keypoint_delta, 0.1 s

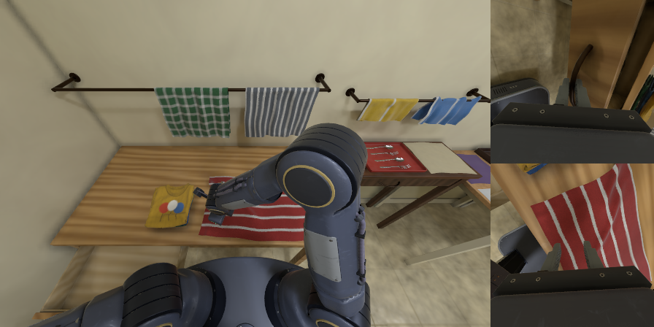R -90 625 287, -9 96 26, 37 -21 91, 41. L -523 861 -63, 1 70 71, 0 -71 70, 11. Base. Head 0 49. Camera 1597, 0 75 66, 100 0 0

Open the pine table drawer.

R500500500 L501500486499509491499494506 B500500500 E499500
